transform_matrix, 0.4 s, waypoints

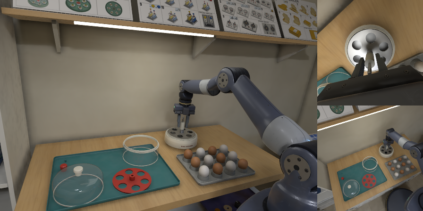R 694 -162 109, 0 0 -100, -53 -85 0, 34. Base. Camera -52 612 540, 75 -59 -29, -60 -79 7
matrix: 0.851 -0.525 0.003 0.694 -0.525 -0.851 0.001 -0.162 0.002 -0.002 -1.000 0.109; gripper: 0.034
base: 0.000 0.000 0.000

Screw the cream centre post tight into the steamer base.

matrix: 0.916 0.402 0.009 0.694 0.402 -0.916 0.004 -0.161 0.010 0.000 -1.000 0.109
